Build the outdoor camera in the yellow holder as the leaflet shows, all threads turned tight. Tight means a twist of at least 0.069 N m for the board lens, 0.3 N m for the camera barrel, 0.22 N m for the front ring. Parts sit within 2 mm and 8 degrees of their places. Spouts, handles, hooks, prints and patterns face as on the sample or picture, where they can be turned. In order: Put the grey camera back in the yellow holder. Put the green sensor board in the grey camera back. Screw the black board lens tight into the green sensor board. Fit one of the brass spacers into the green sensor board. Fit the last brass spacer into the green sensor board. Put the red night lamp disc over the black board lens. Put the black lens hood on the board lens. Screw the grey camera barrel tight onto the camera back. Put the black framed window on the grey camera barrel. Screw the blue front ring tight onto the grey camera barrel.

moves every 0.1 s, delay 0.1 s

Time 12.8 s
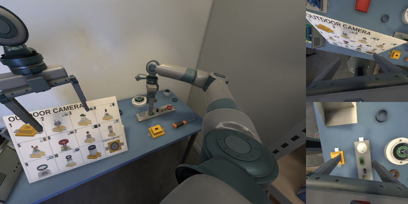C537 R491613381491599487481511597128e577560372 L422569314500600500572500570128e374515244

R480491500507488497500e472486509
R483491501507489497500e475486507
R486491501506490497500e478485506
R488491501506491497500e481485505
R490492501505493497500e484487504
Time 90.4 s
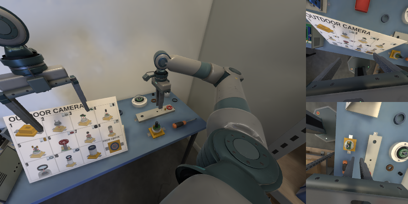C537 R511600371500600499459501591021e592554365 L422569314500600500572500570128e374515245

R530512560
R528524555
R523539544
R516550532
R510553519
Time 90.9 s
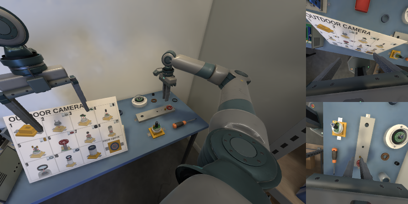C537 R522606395500600499459501591021e598557361 L422569314500600500572500570128e374515245

R505549510e504506498
R503537504e503504499
R501525501e500502500
R500514499
hold
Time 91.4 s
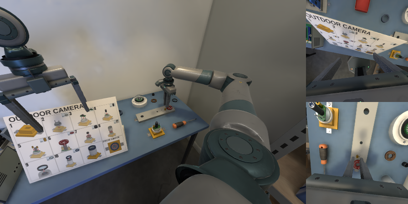C537 R525624400500600500459500591021e600559360 L422570314500600500572500570128e373515244

hold
hold
hold
R500502498
R500506498
R500511499
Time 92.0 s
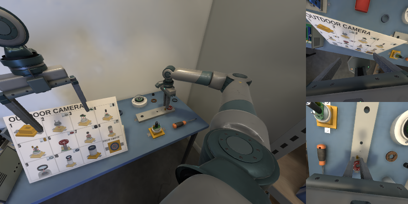C537 R525626400500600500459500591021e600559360 L422569314500600500572500570128e373515245

R500514499
R500513499
R500510498
hold
hold
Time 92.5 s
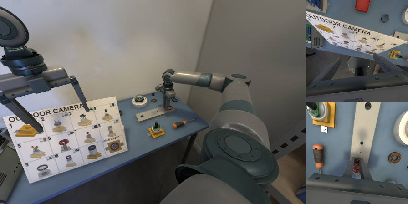C537 R525632400500600500459500591021e600560360 L422569314500600500572500570128e373515244

hold
R500499499
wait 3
R500498499500500500488
hold
R500498499500500500497
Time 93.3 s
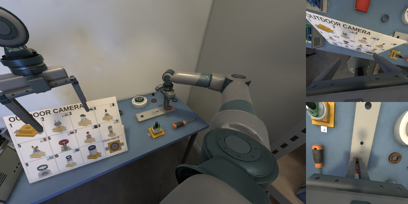C537 R525632400500600500459500591011e600560360 L422569314500600500572500570128e373515245

hold
R500499498
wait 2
R500492499
R500483498
R499468496
R498455492
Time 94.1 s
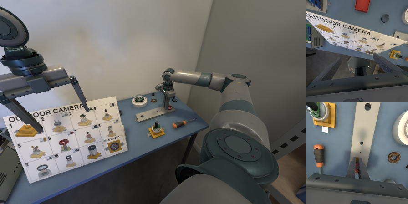C537 R525629400500600500459500591011e600560360 L422569314500600500572500570128e373515244

R495446482
R491444471
R487454456
R483467444
R481482435
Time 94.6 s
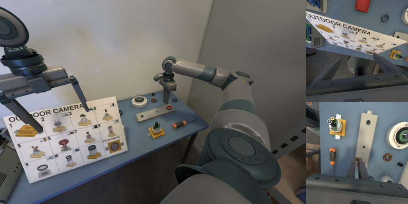C537 R522610390500600500459500591011e600557360 L422569314500600500572500570128e373515245

R480491431
R480498431e490496506 Le501501502
R481502433
R483507440
R486511450
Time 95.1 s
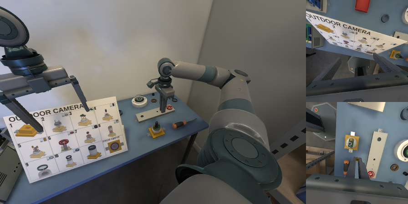C537 R513608362500600501459499591011e596556363 L422569314500600500572500570128e374515245

R491514467
R495514482
R498510492
hold
hold
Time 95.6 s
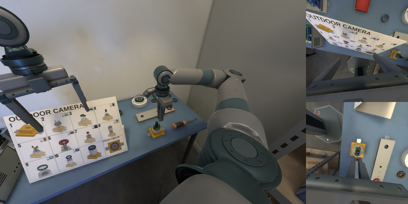C537 R511613354500600500459500591011e594557364 L422569314500600500572500570128e374515245

R499500498
hold
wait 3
R500501499
R500503499
R500505499
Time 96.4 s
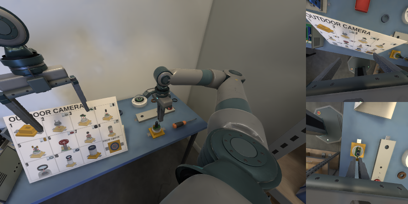C537 R511613354500600500459500591011e594557364 L422569314500600500572500570128e374515245

R500506499
R500506498
R501506498
R501506498
R500506499
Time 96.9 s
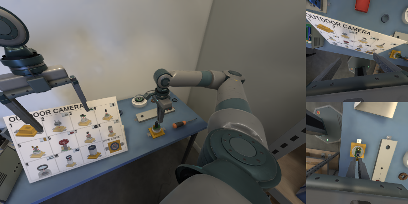C537 R511616354500600500459500591011e594557364 L422569314500600500572500570128e374515245

R500506499
R499506499
R500506499
R500506499
R500506498
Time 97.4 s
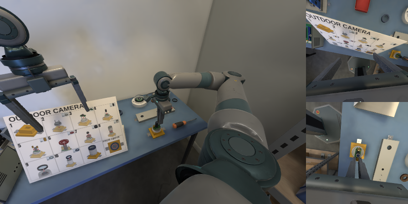C537 R511619354500600500459500591011e594558364 L422569314500600500572500570128e374515245

R500506498
R500506498
R500506499
R500506499
R500506499
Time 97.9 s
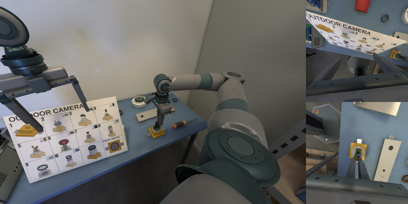C537 R511622354500600500459500591011e595559364 L422569314500600500572500570128e374515245

R500506499
R500505499
R500503499
R500499499
hold
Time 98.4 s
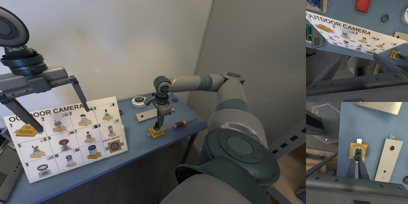C537 R511624354500600500459500591011e595560364 L422569314500600500572500570128e374515245

hold
hold
hold
hold
R500499498500500500510
hold
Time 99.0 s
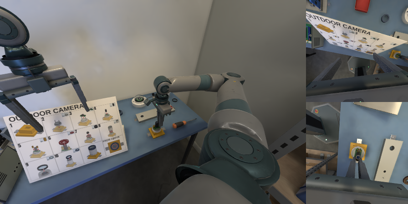C537 R511624354500600500459500591016e595560364 L422569314500600500572500570128e374515245

hold
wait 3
R502499504
R505499510
R509499521
R514500530
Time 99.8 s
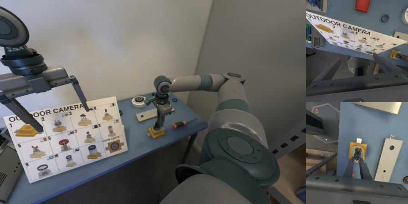C537 R512624356500600500459500591021e596560363 L422569314500600500572500570128e374515245

R519501542
R522502551
R524502555
R525501556501500500540
R525501557502500500540
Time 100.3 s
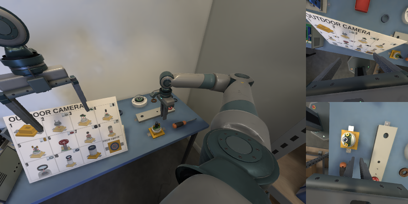C537 R519625374500600499459501591023e603559358 L422569314500600500572500570128e374515245

R525502557502500500523
R524502555
R523503551501500500500
R520503544
R517503536
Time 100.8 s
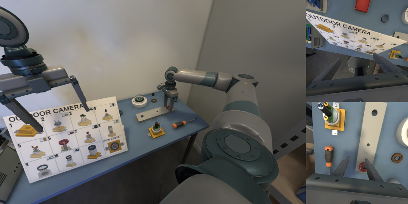C537 R529626397500600499459500591062e604559357 L422569314500600500572500570128e373515244

R512503526
R508503517
R504502509
hold
hold
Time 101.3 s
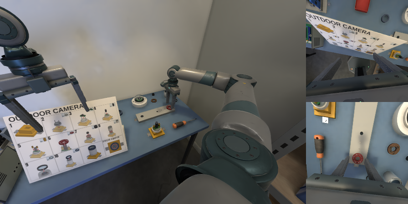C537 R533628406500600500459500591062e603560358 L422569314500600500572500570128e373515244

hold
hold
R500502499
R499506499
R499511499
R499514498
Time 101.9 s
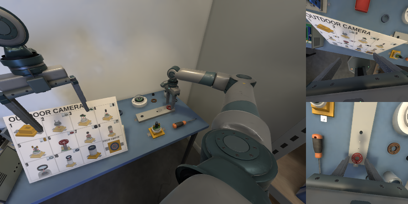C537 R533630406500600500459500591062e603560358 L422569314500600500572500570128e373515244

R500513498
R500509499
hold
R500501499
hold
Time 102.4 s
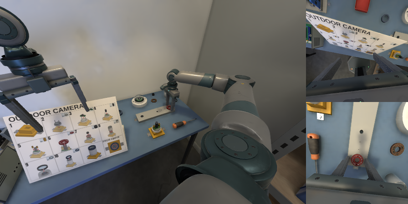C537 R533634406500600500459500591062e603560358 L422569314500600500572500570128e373515244

hold
hold
R500498499500500500483
hold
hold
hold
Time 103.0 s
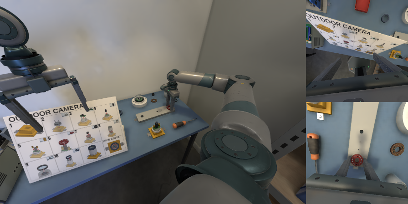C537 R533634406500600500459500591048e603561358 L422569314500600500572500570128e373515244

R500499498500500500495
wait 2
R500493499
R500485499
R499472498
R498461495
R495451488
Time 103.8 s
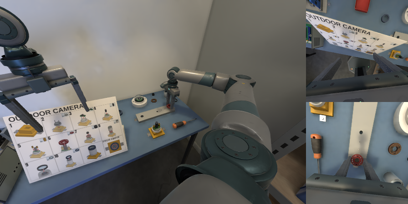C537 R533629406500600500459500591048e603560358 L422569314500600500572500570128e373515244

R491445481
R486449469500501500500
R480458459e495492503 Le501501502
R476473450
R473485444
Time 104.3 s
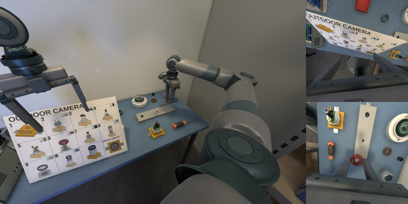C537 R527609394500600501460499592048e603557358 L422569314500600500572500570128e373515245

R471494440499501500500
R470498439499501500500
R470499439
R470500439499501500500
R471501440
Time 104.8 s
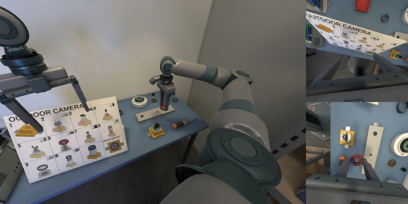C537 R515607371500600501461499592048e598556362 L422569314500600500572500570128e374515245

R473503443
R477507451e475500514
R482512461e478501512
R488514475
R494514486
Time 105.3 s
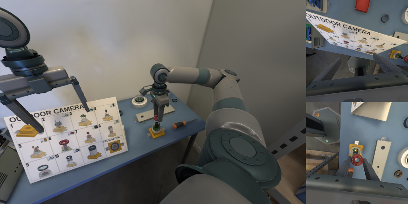C537 R507611354500600501461499592048e590557367 L422570314500600500572500570128e374516245

hold
R499504497
hold
R500500499500501500500
hold
hold
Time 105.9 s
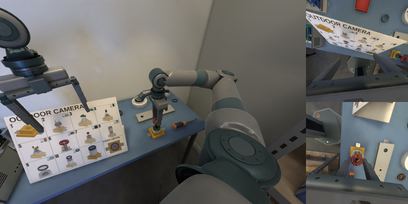C537 R506614352500600500461500592048e588558367 L422570314500600500572500570128e374516245

R500500499
R500502498500499500500
R500504498500498500500
R500506498
R500506499
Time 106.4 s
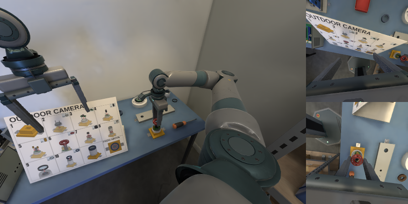C537 R506615352500600500461500592048e588559367 L422570314500600500572500570128e374516245

R500506499
R500506499
R500506499
R500506499
R500506498
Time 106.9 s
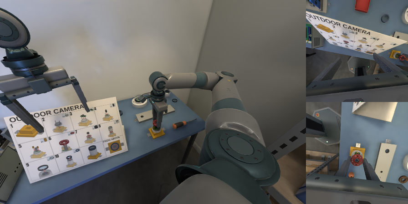C537 R506618352500600500461500592048e588560367 L422570314500600500572500570128e374516245

R500506498
R500506498
R500506499
R500506499
R500505499
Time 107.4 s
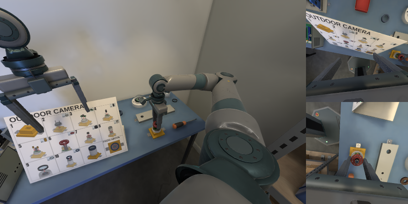C537 R506621352500600500461500592048e589561367 L422570314500600500572500570128e374516245

hold
R500499498
hold
hold
hold
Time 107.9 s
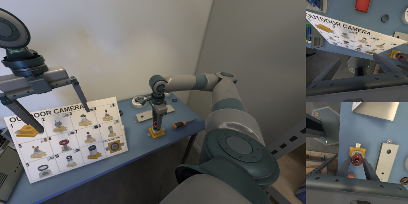C537 R506621352500600500461500592048e589561367 L422570314500600500572500570128e374516245

hold
hold
R500499499500500500512
hold
hold
hold
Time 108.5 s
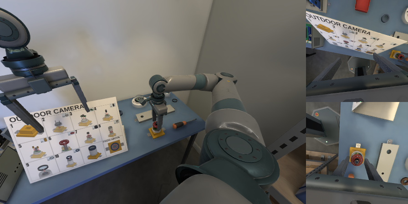C537 R506622352500600500461500592060e589561367 L422570314500600500572500570128e374516245

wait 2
R500492498
R500485500501501500500
R499476507501504501500
R499472518501509502500
R498476533501515503500
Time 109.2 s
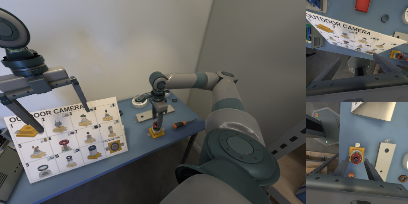C537 R505616354499600500464499593060e589559367 L422570314500600500572500570128e374515245

R498484546501520503500
R498491555501522503500
R497496559502523504500
R497497560503524504500
R497498560503524504500
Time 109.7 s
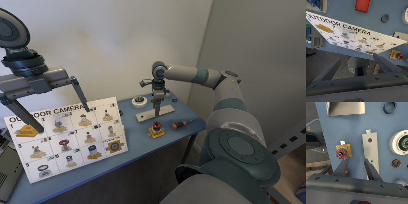C537 R504612375495600502493497600060e591559366 L422570314500600500572500570128e373515245

R498498560503524504500
R498499560503524504500
R497499561503524504500
R497499561503524504479e487500507
R497499561502524504500e482499509
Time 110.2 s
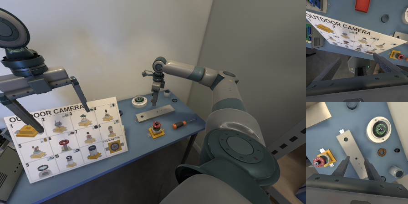C537 R503612400491599507527496596055e588559367 L422570314500600500572500570128e373515245

R497499560503524504500
R498499560503524504500
R498498561503524504500
R498498561503524504500
R497498561503524504500
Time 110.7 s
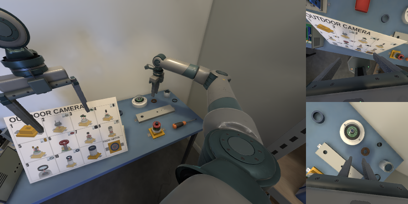C537 R502611423489599512554496584039e582559370 L422570314500600500572500570128e373515244

R497499560503524504500
R497500560503524504500
R497504560503524504500
R497510557503524503500
R498523547503523503500e463507509
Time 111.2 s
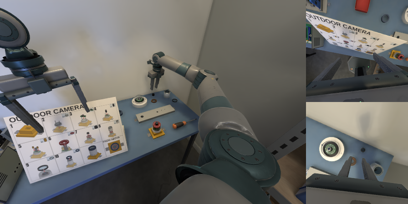C537 R501613450488598518581499558039e566560375 L422570314500600500572500570128e373515244

R498535535503521503500e472511506
R500542521503515502500
R500541510
R500533503
R499523500
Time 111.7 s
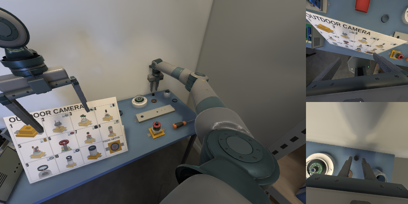C537 R501627459490597522591500542039e560564376 L422570313500600500572500570128e374515244

R499512498
R499505498
hold
hold
hold
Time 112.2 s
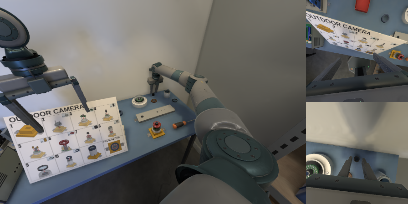C537 R501632460490597523591500541039e560567376 L422570313500600500572500570128e374515244

R500502499
R499506499
R499511499
R499513499
R500512499
R500509498
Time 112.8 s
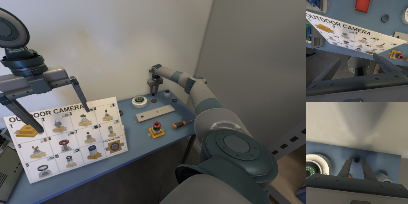C537 R501636460490597523591500541039e559569376 L422570313500600500572500570128e374515244

hold
hold
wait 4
R501498499
hold
hold
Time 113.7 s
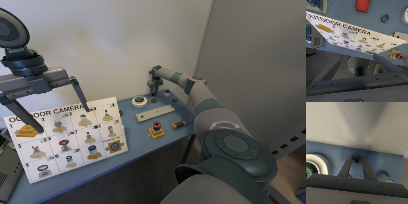C537 R501638460490597523591500541039e559570376 L422570313500600500572500570128e374515244

hold
R500498498500500500482
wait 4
R500498499500500500495
hold
hold
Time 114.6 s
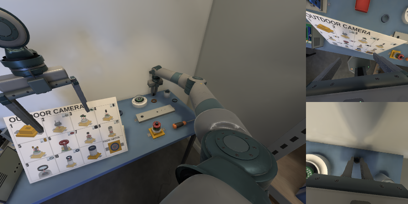C537 R501637460490597523591500541025e559570376 L422570313500600500572500570128e374515244

hold
R500492498500499500500
R500484498500497500500
R500470496500492500500
R500458494500487500500
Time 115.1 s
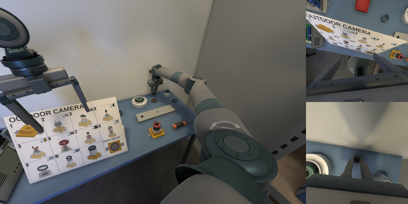C537 R501634460489597522590500544025e560568376 L422570313500600500572500570128e374515244

R499446489500482500500
R499439482500479500500e509476500
R500441470500477500500e519477497
R501448458500476500500
R502464446500476500500
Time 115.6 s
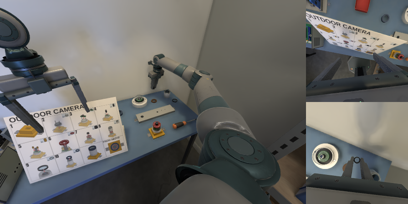C537 R501614454484597519576500565025e564561376 L422570313500600500572500570128e374515244

R503478437499476500500
R503490432499476500500
R503496429499475500500
R503499427499475500500
R503499427499475500500
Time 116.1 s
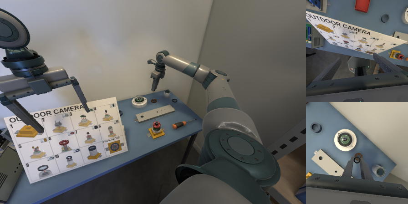C537 R502607426478597513547499588025e584559369 L422570314500600500572500570128e373516244

R503500427498475500500
R503500427498476500500
R503500427498476500500
R503500427499476500500
R503500427499475500500
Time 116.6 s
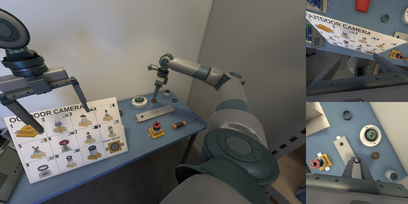C537 R503607398475597505515499599025e597559362 L422570314500600500572500570128e373516245

R503499427499475500500
R503499427499475500500
R504500427499476500500
R504501429499476500500
R504503432499477500500
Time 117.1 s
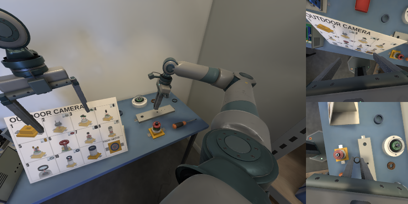C537 R504607372475597497484499599025e602558359 L422570314500600500572500570128e373516245

R503507441499480500500
R502511452499483500500
R501514468499489500500
R501514482499493500500
hold
